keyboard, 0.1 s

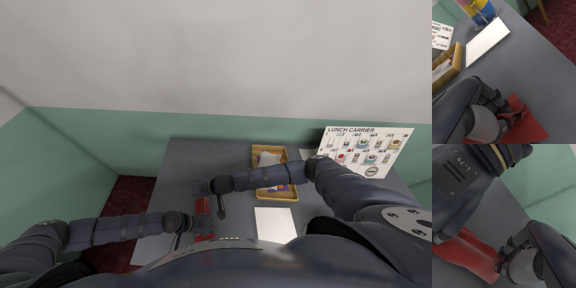R -62 705 208, 4 98 20, -100 5 -2, 0, tips 14 38 125, 20 53 126, 4 50 126, -12 47 122, -27 49 110. L -50 764 61, 2 100 0, -100 2 -2, 0, tips 16 -40 123, 22 -55 125, 4 -49 126, -13 -47 122, -27 -49 109. Base. Head -9 54. Camera 784, 0 81 58, 100 0 0

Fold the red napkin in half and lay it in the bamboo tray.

L> a1 r1 l1 thumb -1 8 3 index 0 -5 1 middle 0 -7 1 ring 0 -6 1 little -1 -5 1
